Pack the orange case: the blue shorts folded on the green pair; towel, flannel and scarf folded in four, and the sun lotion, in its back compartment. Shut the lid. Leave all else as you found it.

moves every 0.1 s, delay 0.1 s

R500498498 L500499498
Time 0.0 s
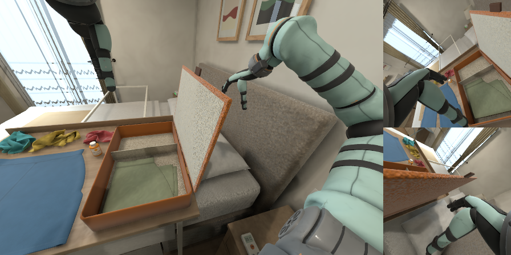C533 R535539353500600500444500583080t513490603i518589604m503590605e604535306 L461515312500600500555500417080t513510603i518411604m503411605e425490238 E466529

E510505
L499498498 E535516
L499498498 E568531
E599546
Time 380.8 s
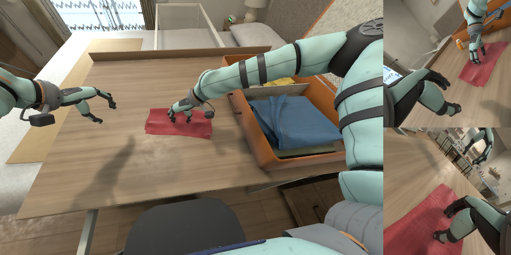C556 R491604327498600500400498507043t512511604i518567606m503566605e577526309 L436576313517599504461510409044t512489605i518433605m504432605e369530236 E491546

Rt501514498i500493499m500496499
Rt501519497i500490498m500495499
Rt501516497i500491498m500494499
Rt501508498i500495499
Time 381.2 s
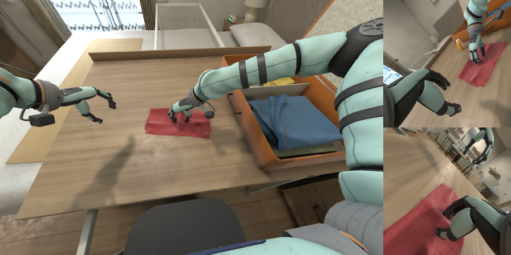C556 R491604327498600500400498507022t513525603i518558604m503562604e577526309 L436576313517599504461510409044t512489605i518433605m504432605e368530236 E491546

Rt500501500i500499500
Rt500498501
Rt499494502i500503501m500500501
Rt499491502
Ri500502501
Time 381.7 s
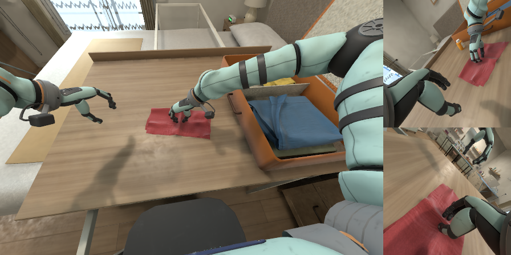C556 R491604327498600500400498507018t513527603i518557604m503559605e577526309 L436576313517599504461510409044t512489605i518433605m504432605e369530236 E491546

Rt500497501i500502501
Rt500505500i500498500m500499500
Rt501512497i500493498m500497499
Rt501515496i500491498m500495499
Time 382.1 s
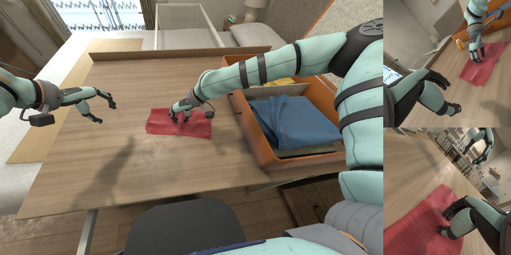C556 R491604327498600500400498507019t513525604i518557605m503558605e577526309 L436576313517599504461510409044t512489605i518433605m504432605e369530236 E491546

Rt501512496i500492498m500495499
hold
Rt501504499i500496499m500497499
Rt500504499
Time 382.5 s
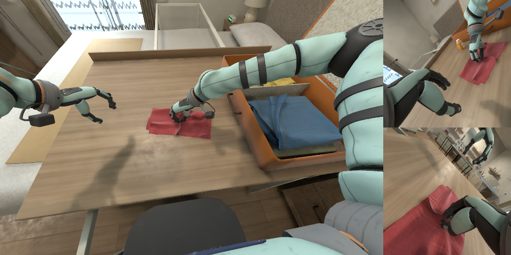C557 R491604327498600500400498507001t514537600i518549603m503553604e577526309 L436576313517599504461510409044t512489605i518433605m504432605e369530236 E491546

Rm500498500
Rt500505499i499496499m500498500
Ri499495499
Rm500498500
Rt501506498i500493498m500497500
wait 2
Rt501507497
Rm501498499
hold
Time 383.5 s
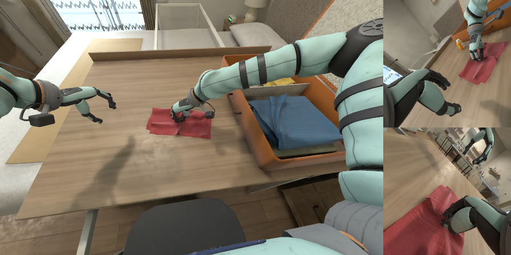C556 R491604327498600500400498507000t514538601i518549604m504548604e577526309 L436576313517599504461510409044t512489605i518433605m504432605e369530236 E491546

hold
Ri500492498
hold
R501500498
Rt500508497
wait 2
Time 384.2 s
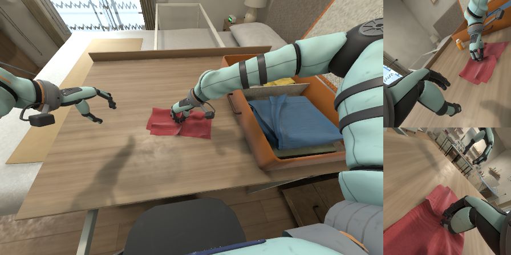C556 R491604327498600500400498507000t514538602i518548605m504548603e577526309 L436576313517599504461510409044t512489605i518433605m504432605e368530236 E491546

Rt500506498
Rt499500500i499497499m500500501
Rt499490502i499503500m499505501
Rt499487503i500505501m499506502
Rt500487502i500506501
Ri500506501m500503501
Rt500492501
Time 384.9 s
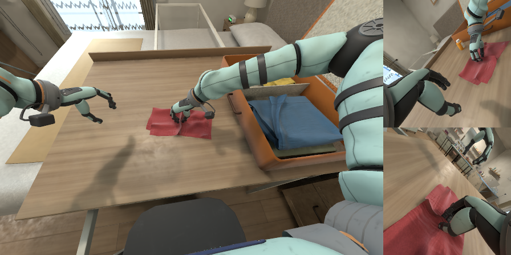C556 R491604327498600500400498507011t513528604i518552605m503552605e577526309 L436576313517599504461510409044t512489605i518433605m504432605e369530236 E491546

Rt500493501m500502500
Rt500491501i500506500m500505500
Rt500490501m500506500
Rm500503500
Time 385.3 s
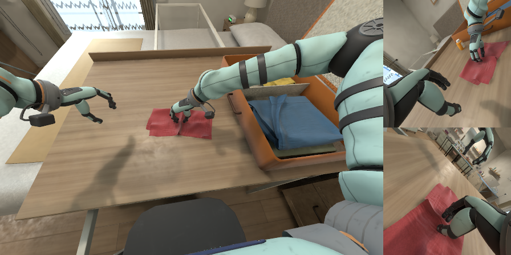C556 R491604327498600500400498507018t513525604i518556605m503555605e577526309 L436576313517599504461510409044t512489605i518433605m504432605e369530236 E491546

Ri500501500m500500501
Rt500491500i500501500m500501500
Ri500500501
Rt500489500i500502500m500505500
